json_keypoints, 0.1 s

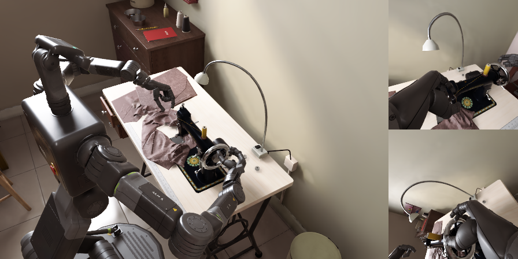R 467 -276 1018, 17 99 0, 95 -16 -26, 43, tips 15 18 124, 24 76 125, 6 76 125, -10 40 66, -21 39 60. L 445 77 1035, -11 -59 -80, -97 26 -5, 15, tips 15 -26 124, 15 -68 126, 7 -43 74, -10 -40 66, -21 -39 59. Base. Camera -204 -904 1967, 47 57 -67, 77 -63 0
{"right": {"points": [446.9, -393.8, 1017.3, 437.1, -270.4, 1025.8, 497.5, -280.7, 1009.3], "thumb": [15.0, 17.8, 124.4], "index": [23.7, 76.3, 125.5], "middle": [6.0, 76.2, 125.2], "ring": [-10.0, 40.4, 66.4], "little": [-21.4, 39.4, 59.8]}, "left": {"points": [458.5, 147.4, 1131.6, 428.1, 81.6, 1034.4, 461.9, 72.6, 1036.3], "thumb": [15.3, -25.7, 124.1], "index": [15.0, -68.4, 125.6], "middle": [6.6, -43.2, 74.0], "ring": [-10.1, -40.0, 66.0], "little": [-21.2, -39.1, 59.1]}, "base": [0.0, 0.0, 0.000]}

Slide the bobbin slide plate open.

{"right": {"points": [446.7, -393.5, 1017.8, 436.8, -270.1, 1026.4, 497.4, -280.5, 1010.0], "thumb": [15.2, 17.7, 124.4], "index": [23.6, 76.4, 125.4], "middle": [6.0, 76.3, 125.2], "ring": [-10.0, 40.4, 66.5], "little": [-21.4, 39.7, 59.9]}, "left": {"points": [459.7, 188.3, 1108.4, 426.4, 128.2, 1008.5, 459.5, 117.1, 1010.2], "thumb": [15.4, -25.5, 124.1], "index": [14.8, -68.3, 125.6], "middle": [6.6, -43.3, 74.2], "ring": [-10.2, -39.8, 66.2], "little": [-20.9, -39.0, 59.2]}, "base": [0.1, 0.1, 0.000]}
